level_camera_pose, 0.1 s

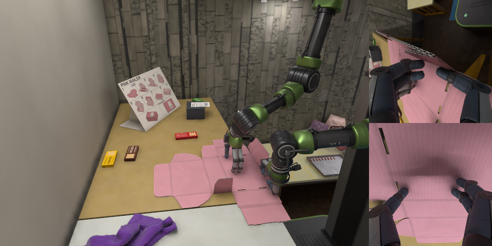R 178 624 896, -9 100 -3, 21 -1 -98, 91, tips 0 -54 145, 12 58 146, -12 50 147. L 297 620 783, -3 72 70, 12 70 -71, 20, tips 0 19 129, 12 -19 131, -12 -18 131. Base. Camera 643, -2 43 90, 100 4 0
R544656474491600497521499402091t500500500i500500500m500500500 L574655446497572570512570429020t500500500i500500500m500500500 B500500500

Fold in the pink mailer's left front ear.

R545659475491600497521499402076t500503501i500494501 L575655446497571570513570429021m500499501
